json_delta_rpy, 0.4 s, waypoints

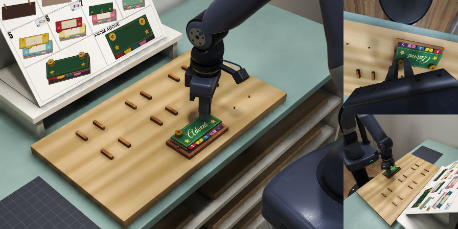R 411 117 65, 1 0 -100, -63 78 -1, 17. Camera -330 701 843, 64 -43 -64, -57 -82 -2

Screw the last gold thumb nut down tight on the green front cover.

{"arm": {"position": {"x": 0.0, "y": -0.1, "z": -0.2}, "rotation": {"roll": 0.2, "pitch": 0.1, "yaw": -51.7}, "grip": 0.09}}
